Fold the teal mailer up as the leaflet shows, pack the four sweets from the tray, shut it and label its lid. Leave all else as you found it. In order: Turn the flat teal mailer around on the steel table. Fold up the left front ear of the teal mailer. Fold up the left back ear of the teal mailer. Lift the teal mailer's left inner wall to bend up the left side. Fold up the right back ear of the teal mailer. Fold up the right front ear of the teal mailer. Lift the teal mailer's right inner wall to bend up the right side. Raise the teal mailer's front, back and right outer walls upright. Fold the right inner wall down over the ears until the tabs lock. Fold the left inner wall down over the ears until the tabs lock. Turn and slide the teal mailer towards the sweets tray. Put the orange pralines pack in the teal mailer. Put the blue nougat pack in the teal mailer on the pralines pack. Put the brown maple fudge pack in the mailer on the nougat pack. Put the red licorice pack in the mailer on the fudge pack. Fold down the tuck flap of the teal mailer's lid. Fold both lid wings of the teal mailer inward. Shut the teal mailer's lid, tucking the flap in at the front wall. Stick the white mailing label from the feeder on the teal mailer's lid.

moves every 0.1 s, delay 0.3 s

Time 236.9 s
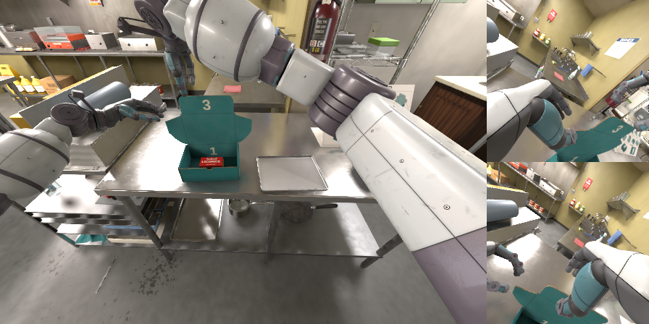C542 R449553410499600509494491599066t522515654i530601655m506601654e552537336 L415580408595531509510500400035t521470653i529414655m506414654e352589266 E500542

L517506500
L533511500500499500500e503503502
L539513500
L531509501
L524509501
L517506501
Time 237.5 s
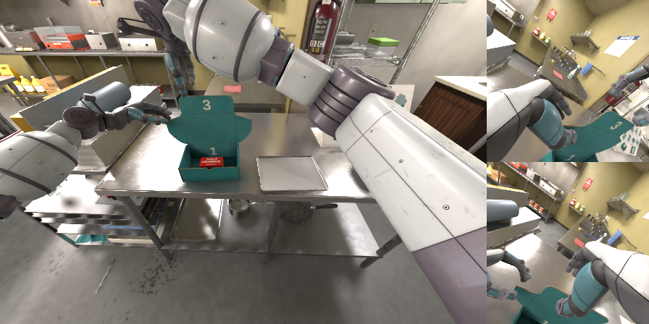C542 R448553410499600509494491599066t522515654i530601655m506601654e552537336 L424584408595531510511500401035t521470653i529414655m506414654e353591267 E500542

L509502501
hold
hold
hold
hold
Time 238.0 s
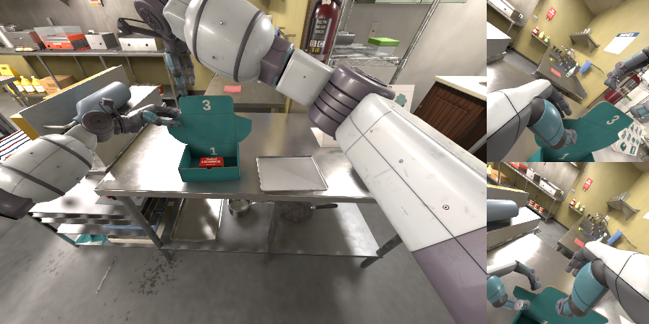C542 R448553411499600509494491599066t522515654i530601655m506601654e552537336 L433586409595531510511500401035t521470653i529414655m506414654e355592269 E500542

L500501500t500498500i500503500m500502500
Lt500495500i500506500m500505500
Lt500495500m500505500
Lt500495500i500506500m500505500
Lt500496500i500506500m500505500
Lt500496500i500506500m500505500
Lt500496500i500506500m500505500
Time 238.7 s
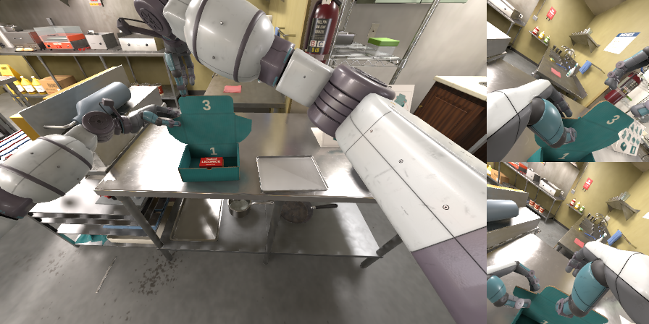C542 R448553411499600509494491599066t522515654i530601655m506601654e552537336 L433587409595531510511500401025t522465653i529420655m506419654e355593269 E500542

Lt500495500i500506500m500505500
Lt500495500i500506500m500505500
Lt500495500i500507500m500505500
Lt500495500m500505500
Lt499495500i500502499m500505500
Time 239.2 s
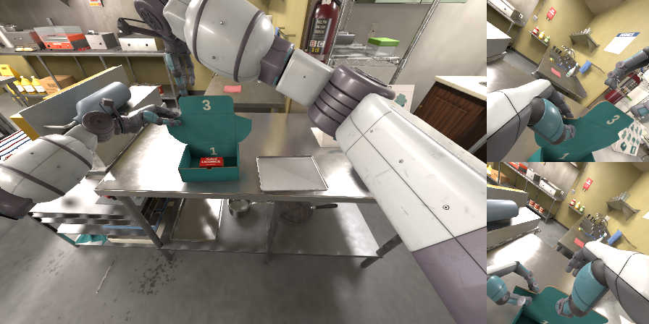C542 R448553411499600509494491599066t522515654i530601655m506601654e552537336 L433587409595531510511500401010t522459653i529429655m506427655e355593269 E500542

Lt499495500m500505500
R500500502 L500503501t501490496i500510496m500503498
R499501504501499499500 L500506503t502479491i499518493m501506496
R498502505 L500509504t504470486i499523490m501509494
R498504504501499500500 L499511504t503470487i499521491
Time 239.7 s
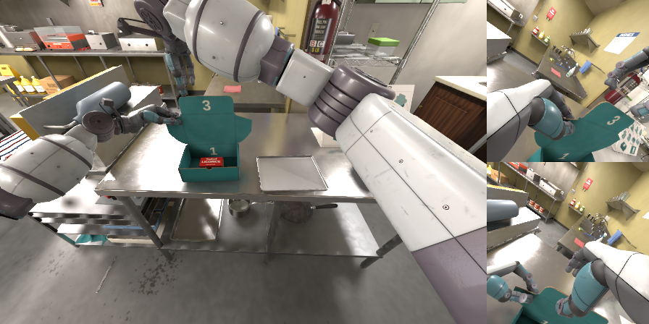C542 R448553411499600509494491599066t522515654i530601655m506601654e552537336 L433587409595531510511500401000t521453654i529433655m506433655e355593269 E500542

R499515501 Li500521491
R500527497 L500510502t501471487
R501530488 L500509501499500501500
R501523479e513513500 L500509501
R501514473e514507500 L500510501
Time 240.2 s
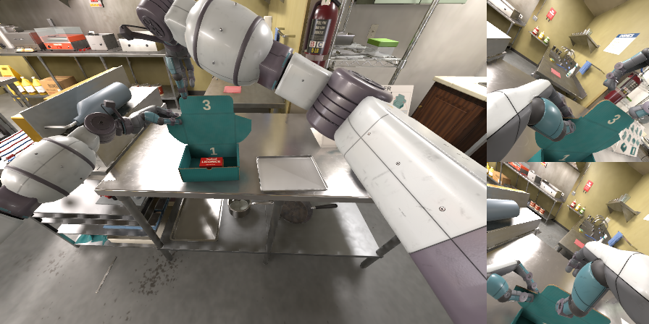C542 R448557412499599510493490599066t522515654i530601655m506601654e552538336 L433588411595530510511500401000t524452653i529435655m506434653e356594271 E500542

R501507471501500500500
R501506470503500500500
R501509470504500499500 L500511501
R501514472505500499500i500497500 L499512503
R501518474506500500500i499495500m500496500
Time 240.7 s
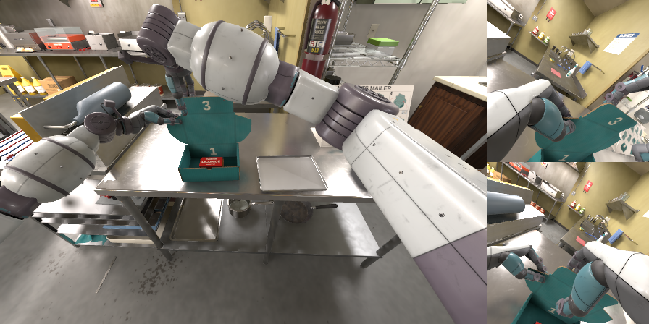C542 R449565399499599512493488599068t522515654i530603655m506603654e558545336 L433587411595530510511500401000t524453653i527436655m506434653e356594271 E500542

R501523478506500500500i499494500e512513498 L499512504
R500529483506500500500i499493500m500495500e510514498 L499513504
R499533490507500500500e508516497
R499536496507500500500i500495500m500494499e507519497
R499535503507500500500e506518497
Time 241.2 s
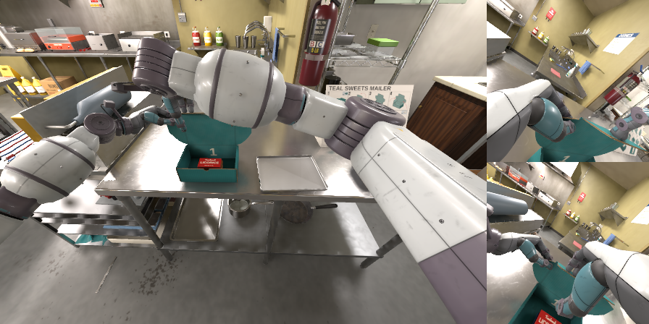C542 R450573386498597524493476597069t522515654i530603655m506604655e565551336 L433588410595530510511501401000t524453653i527437654m506434653e356594271 E500542

R499536509507500500500i500501500m501495499e504519497 L500513503
R498532516508500500500i500502500e503516497
R498530519507500500500i501503500e502515497
R498519515504500500500i501503500m500502501
Rm499503501
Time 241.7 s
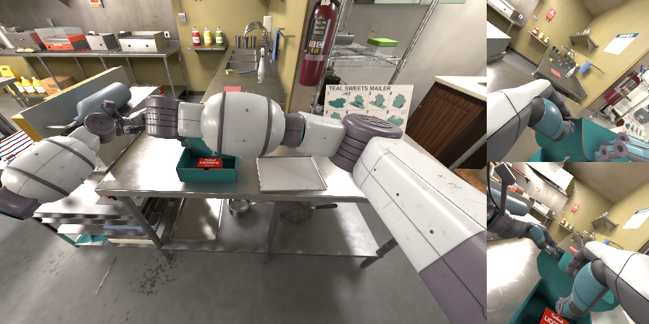C542 R450588385498592538493461592064t522515654i529598655m506598654e568560334 L433588411595530511511501401000t525453653i527436655m506434653e356594271 E500542

hold
Ri501503500
Rm500502500
hold
R499499502499500500500t500502500i500499500m500498500 L500512501t500478492i502517493m500506498
R498481496493502500500t500505500i500495500m500494500 L500507501t500492498i501506498m500502499
R499461489487504500500t500509500i500491500m500491500e490477505 L500501500500500500500t499500500i499500500m500499500
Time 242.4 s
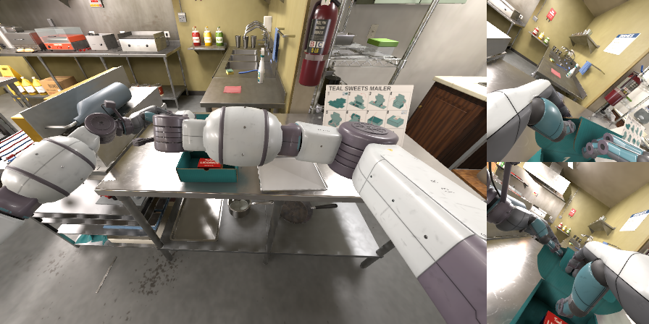C542 R450594389497590543493456590065t522515654i530600655m506600655e568564334 L433588411595530511511501401000t525452653i527436655m506434653e356594271 E500542

R507450484487503502500t500511500i500490500m500489500e499474504 L501499500t499500500i497499500
R518451482491502505500t500511500i500495500m500495500e515480501 Lt499500499
R531456481494501507500t500503500i500495500m500495500e529489497 L501500499t499500499i499499499m500499499
R538461483496500509500t500503500i500496500m500497500e540494493 Lt499502499i499497499m500497499
R545475489496498512500t500502499i500498500m500498500e553507487 Lt498507500i500491499m500492500
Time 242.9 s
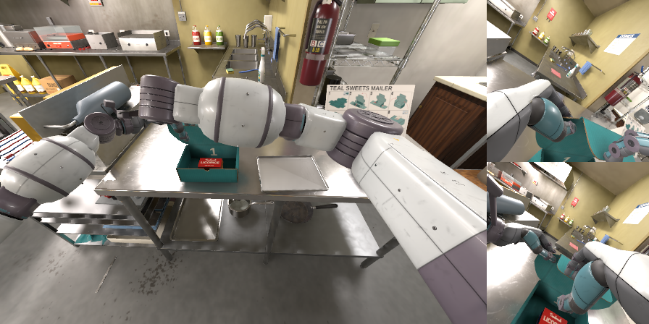C542 R452579382497595530497470595045t522525654i530590655m506590655e568557334 L434588410595530511511500401001t525455653i527434655m506433654e357594269 E500542

R551490495495497515500t500510498i500495499m500496499e564520480 Lt498511500i502485499m500489501
R556505501493496517500t500501500i500499500m500499500e571531471 Lt498512500i503486500m500488501
R559513505493495517500t500504499i500497499m500498499e574534462 L500500501t498510500i502489500m500489501
R559517507493495517500t499497501i500501501m500501501e571534456 L492499499499499503500i501494501
R559519507493495518500m500501500e568533450 L484500497499498505500t499502501i501497501
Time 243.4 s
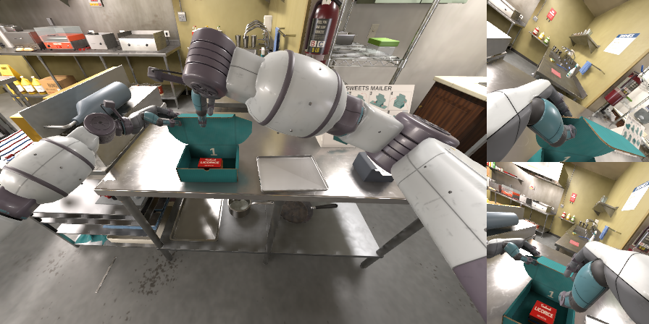C542 R472565376476595522501477597032t522533653i530585654m506585654e590558329 L433588410595530511511500401020t523463653i527422654m506423653e356594269 E500542

R557518507494495518500e563527447 L478498496499497506500
R556519508494495518500t500499500e557522446 L478501495498497506500
R551519514494495518500e545518451 L478499496498497506500
R545521520494495518500e533516459 L479500496499497506500
R537520527494496519500 L479499497499497506500
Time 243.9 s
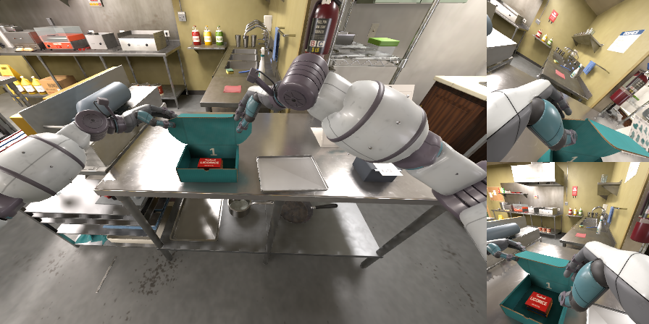C542 R501573379447585508497488599035t521530653i530585655m506586654e625574307 L427587409592537513514500401036t521470653i530414655m506414654e352590267 E500542

R530521531494497519500 L480501497499497506500
R522519535495497519500 L487499499
R516518536495498518500 Le496492498
R506515532497505513500
R495509527499513508500 L500500500500500501500
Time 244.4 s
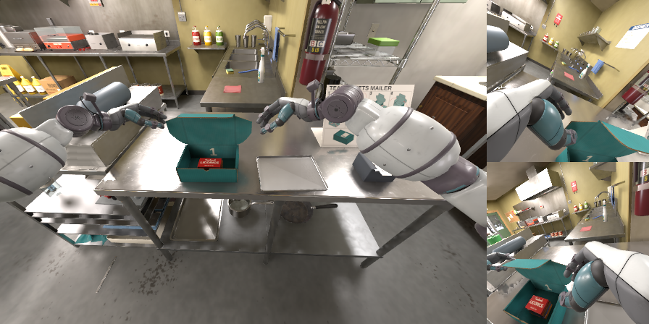C542 R520581391423563495491497600035t521530653i530585655m506586654e641582289 L416587407587546518520500402035t521470654i530414655m506414654e347583263 E500542

R485504522500518504500
R480502519501518503500 L499499499500500500500
R485500512501512502500
hold
hold
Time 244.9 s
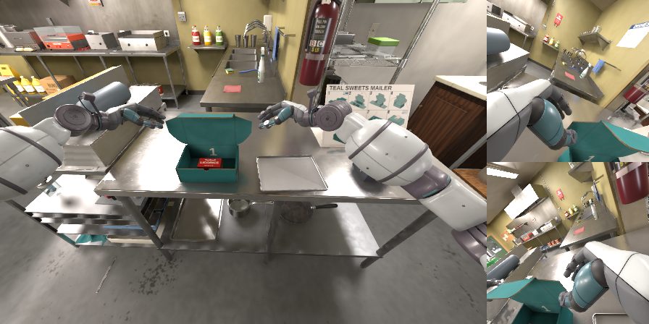C542 R519586406413548506507500600035t521530653i530585655m506586654e635591290 L416587407586547518520500402035t521470654i530414655m506414654e345580262 E500542

L501500499
R499500499
hold
R498500499
hold
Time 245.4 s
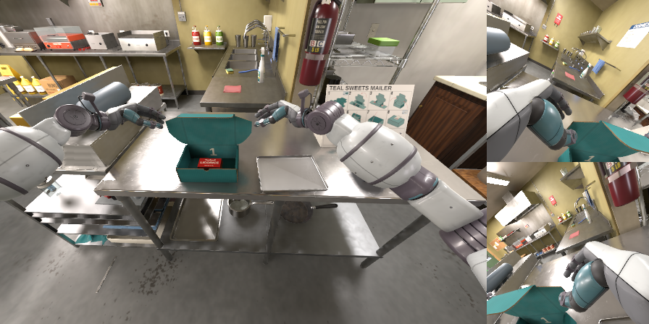C542 R516586409413547513515500599035t521530653i530585655m506586654e631594291 L415587407587547517520500402035t521470654i530414655m506414654e345580262 E500542

L500500499
hold
hold
R499500500
R491505502500501500500 L507504503500501500500
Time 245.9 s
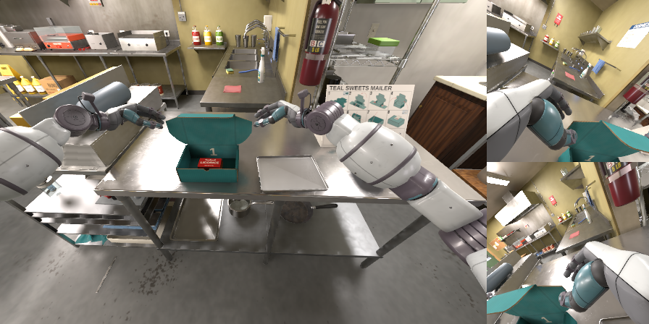C542 R516586408413547513515500599035t521530653i530585655m506586654e632594291 L415587407587547517520500402035t521470654i530414655m506414654e345580262 E500542

R477514504500503500500e483512508 L519510507500503500500
R469519506500504500500e477517510 L526514508500503500500
R472516506 L524513507500502500500
R482510504 L516508503
hold
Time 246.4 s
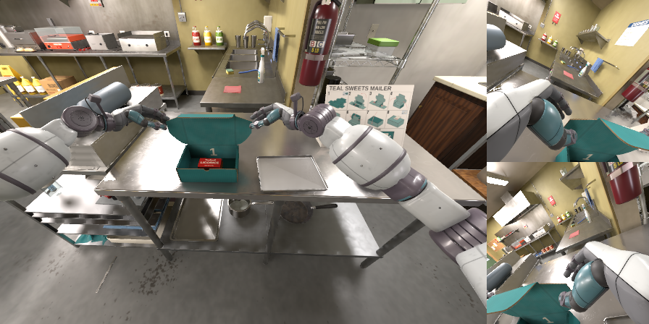C542 R510589410413547515517500599035t521530653i530585655m506586654e628596293 L420590408587547515517500402035t521470654i530414655m506414654e347582264 E500542

R499500499
hold
hold
L500501501
hold
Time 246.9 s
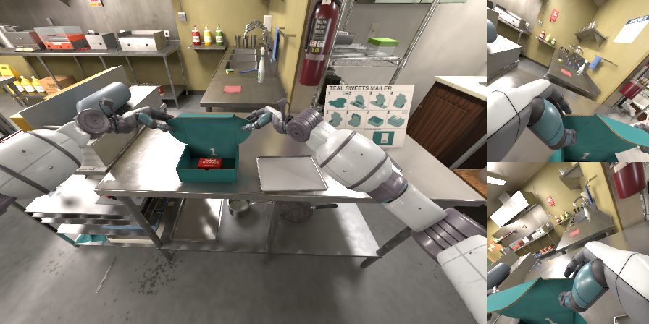C542 R504593411413547517519500598035t521530653i530585655m506586654e622600296 L426592409587547514516500401035t521470654i530414655m506414654e350585267 E500542

R501500500 L501500501
R502500500 L501500501
hold
hold
hold
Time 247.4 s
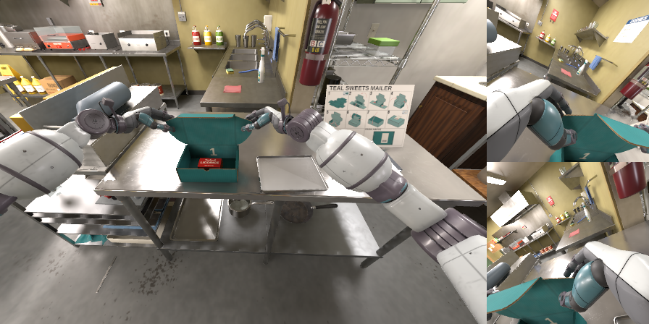C542 R504593411413547517519500598035t521530653i530585655m506586654e622600295 L426593410587547514516500401035t521470654i530414655m506414654e350585267 E500542

Rt500504500i500495499m500497500 Lt500494500i500505500m500503501
Rt500505500i500493499m500496500 Lt500493500i500506500m500504501
Rt500505500i500494500m500496500 Lt500493500i500506500m500505500
Rt500504500i500496500m500496500 Lt500494500i500506500m500506500
Rt500504500i500496500m500496500 Lt500495500i500506500m500506500
Rt500504500i500495500m500496500 Lt500495500i500507500m500506500
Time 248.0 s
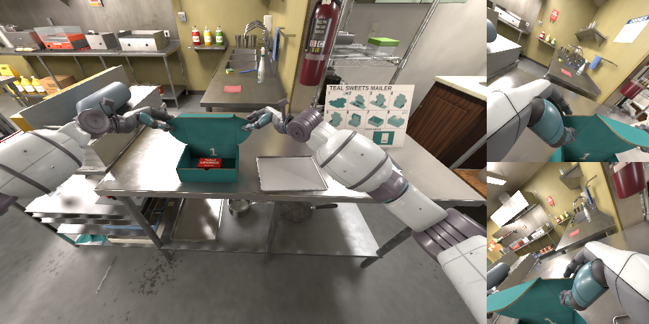C542 R504593411413547517519500598027t521534653i530580654m506583654e622600295 L426593410587547514516500401026t522465654i530419655m506417655e350585267 E500542

Rt500504500i500496500m500496500 Lt500495500i500507500m500506500
Rt500504500i500495500m500496500 Lt500495500i500507500m500506500
Rt500504500i500495500m500496500 Lt500495499i500507499m500506499
Rt500504500i500495500m500495500 Lt500494499i500506499m500506499
Rt500504500i500495500m500495500 Lm500506500
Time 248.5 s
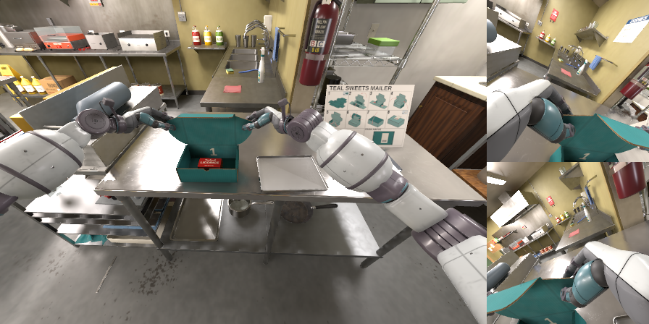C542 R504593411413547517519500598015t522540653i530574655m506577654e622600295 L426593410587547514516500401009t522457654i530428655m506427655e350585267 E500542

Rt499500500i500495500m500495500 Lt499500500i500501500m499500500
Rt500499500i500496500m500495500 Lt500497499i500503499m500500499
Rm500495500 Lt500493497i500505498m500501498
R499501495500503500500t500502500m500501500 L500501496500496500500t501492497
R496502484500510500500t500506499i500497499m500500499 L501502488500489500500t501492498i500506498m500503499
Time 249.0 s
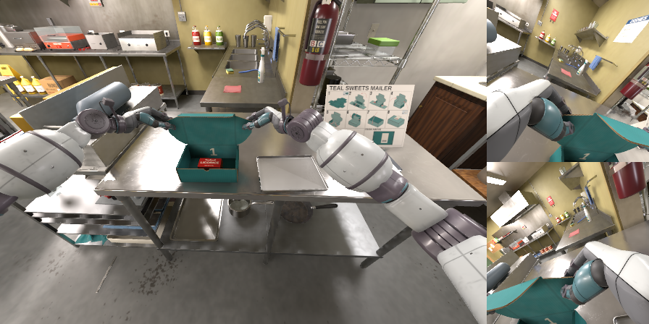C542 R504593411413547517519500598004t521544653i530566655m506569654e622600295 L426593410587547514516500401001t522454654i530433655m506432655e350585267 E500542

R495503477500515500500t501510498i499495498m500499499 L502502481500485501500
R494502476500516500500i499494498e485529487 L504503479500485500500
R493502481500516500500t501507498i499494498m500496499e482526492 L506504483500485500500
R491502488500516500500i500494498 L508504488500484500500
R490503492500517500500 L510504491500483500500
